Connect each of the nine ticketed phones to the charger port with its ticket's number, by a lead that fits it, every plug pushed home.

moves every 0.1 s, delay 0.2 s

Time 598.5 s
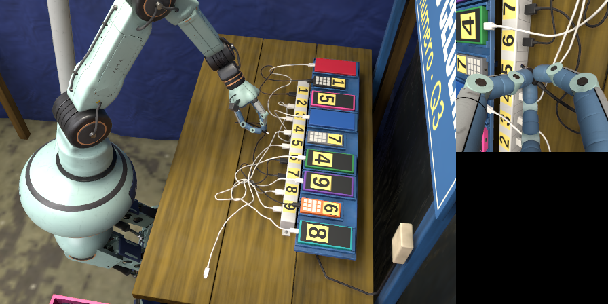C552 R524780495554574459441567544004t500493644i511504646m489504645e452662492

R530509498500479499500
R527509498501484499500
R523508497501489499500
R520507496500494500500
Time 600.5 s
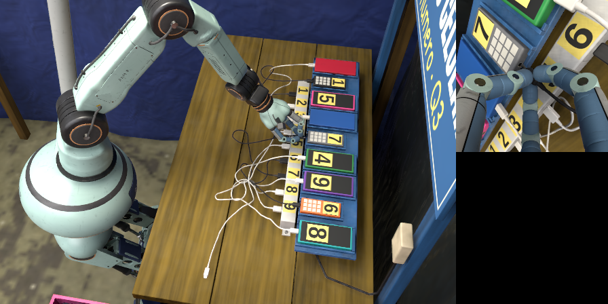C552 R549787493568572486430569516005t500492643i511504645m489504645e463668486

R503499499500500499500
hold
R500500500
hold
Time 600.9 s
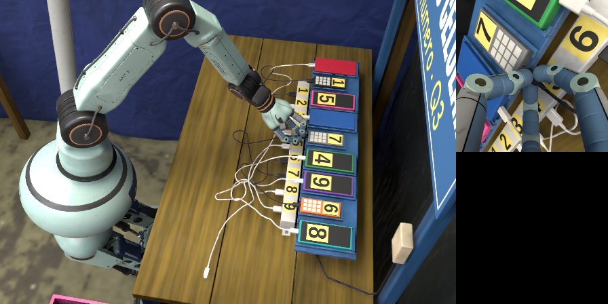C552 R550787493568572486430570516005t500492644i511504645m489504645e463669486

Rt500503499i481496490m519496490
R501500500t500509495i475493484m524492484
R503500500m525492483
R504500499i474492483m526492483
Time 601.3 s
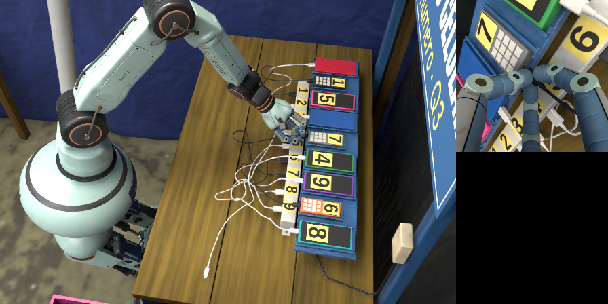C552 R550787493568572486430570516004t500494643i511504645m489504645e463669486

R504501499
R505501499
R505501499
R506501499t500506496
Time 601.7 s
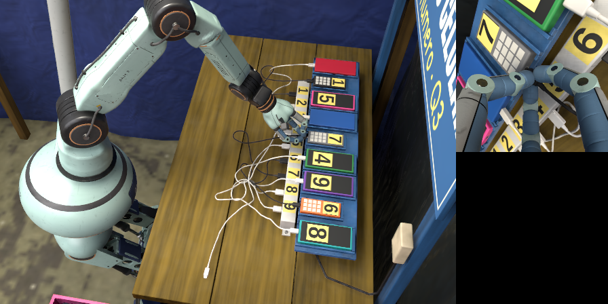C552 R551786493568572486430570516003t500494643i511504645m489504645e464669485

R507501499i475493484m525492484
Rt500505497
R506501499500500500500
Rt500504498
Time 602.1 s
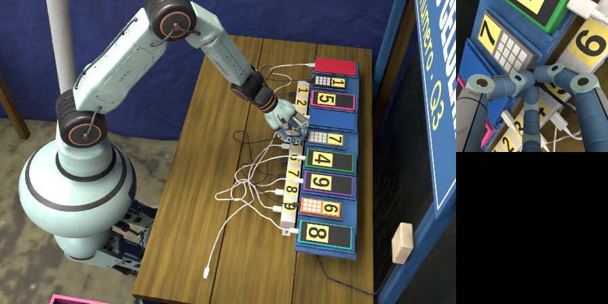C552 R552786492568572486430570516002t500496642i511505645m490505645e464670485

Ri474492483
Rt500503499i481492489m519493489
R503501500t500501500i493498497m507498497
R500500500t500499500i501500500m499500500
R500500500t500497500i502502500m498501500
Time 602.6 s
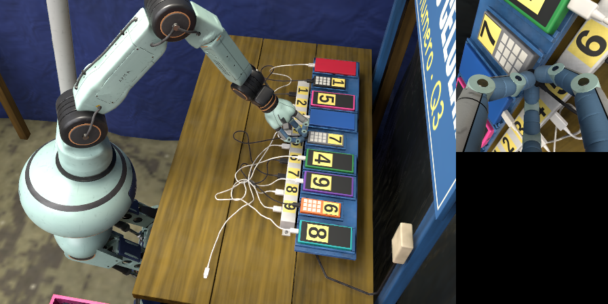C552 R552786492568572486430570516004t500495643i512505646m489506645e464669485

Rt500500499i499500500m501500500
R500499500t500498500i500501500m499501500
R499498500t500496500i503502500m497502500
R498496500
R496493501t500494501i504503500m496503500
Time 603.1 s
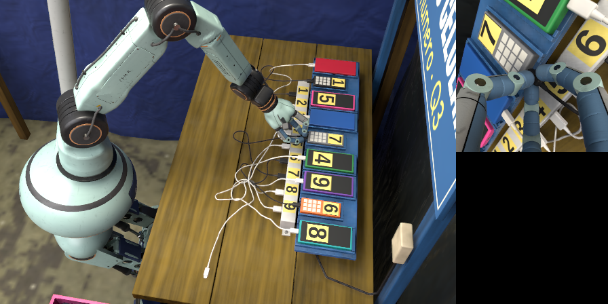C552 R552786492568572486430570516009t500493642i514507646m487507646e463669485

R492486501501500499500t500491503i504503501m496503501
R488481499t500490504m496503501
R481475493502503498500t500492503i502502501
R474474486503506498500t500495501
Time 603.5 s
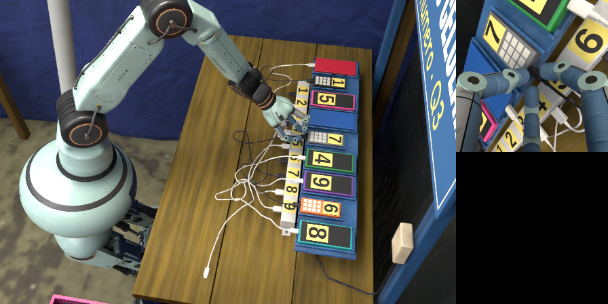C552 R549781493569571486431570517020t500485644i518510646m483510646e458665484

R469478475502510499500t500497501i501501500m499501500
R467486465502514501500
R468494458502516502500
R469499455502518502500
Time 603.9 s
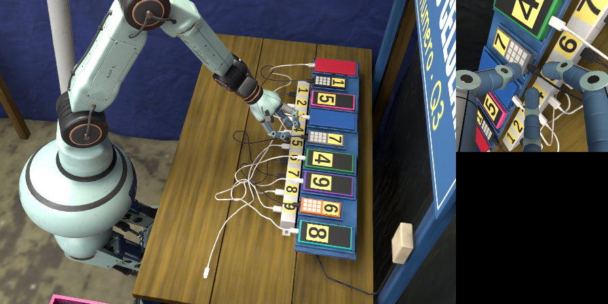C552 R537771485569570481435571527028t500478646i519511647m481511646e446655479

R470501454501520501500
R470502454501521501500
R470502455501521501500
R470502454501522500500
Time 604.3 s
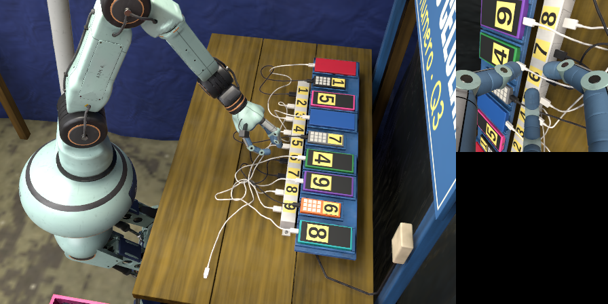C552 R523771465560572466444569546029t500477647i519511647m481511646e440652475

R470502455500523500500
R470501455500524500500
R470502455500524500500
R471502454499525499500
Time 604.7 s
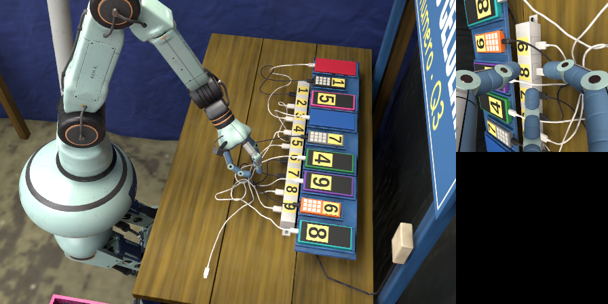C552 R509771445547573450462568563029t500477647i519511647m481511646e437650472

R471502454499525499500
R471503454499526500500
R471506454498526500500
R472512455498526501500
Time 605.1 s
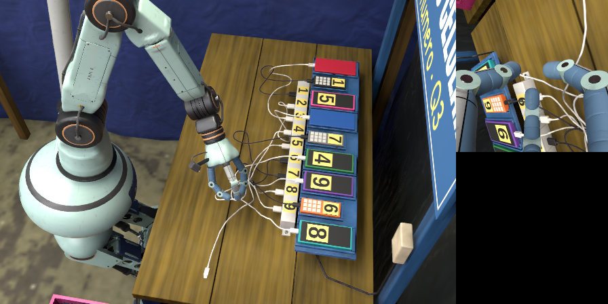C552 R496772425527572437487568572029t500477647i519511647m481511646e438650468

R477522460498523503500
R483531466499520505500
R489535475499516506500
R493534484499511506500
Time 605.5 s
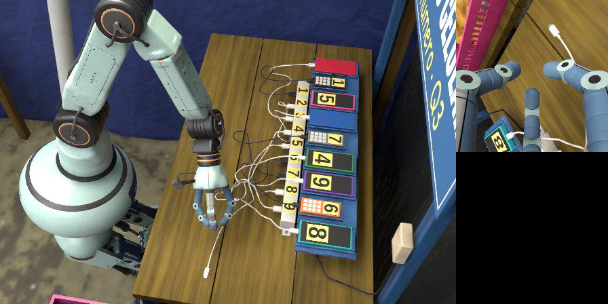C552 R483781405498571430513569571029t500477647i519511647m481511646e450657461

R496529491500507505500
R499521495500504503500
R499512497
hold
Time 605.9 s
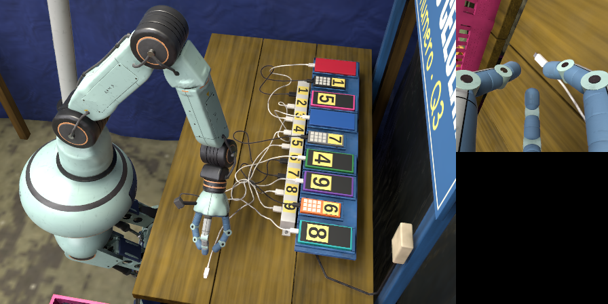C552 R480793401484571431517571568029t500477647i519511647m481511646e463668456

R500500500
hold
R500501499t500501500i499500500
R500506495501499501500t500505498i495497498m505497498
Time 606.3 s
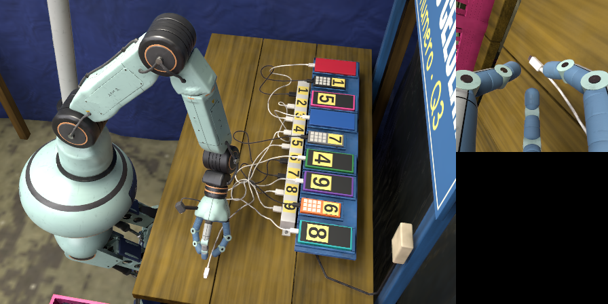C552 R480794400484570431517571568029t500478647i519511647m481511646e464668456

R500511490t500501500i499500500m500499500
R501514488500499500500t500503499i496498499m504498499
R502514489500498499500t500498501i501501501m498501501
R500513491t500499501m500500501
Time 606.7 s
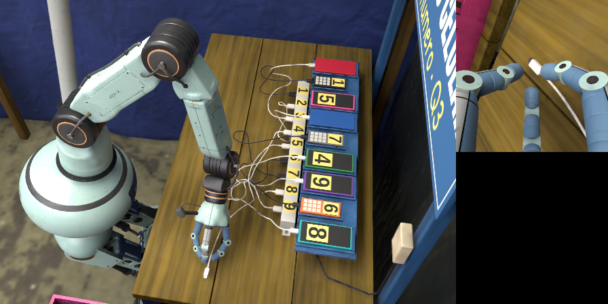C552 R480798397484571431515571569024t500480646i517510646m482510646e467672453

R498510492
R499508494
R500505496
R499503498
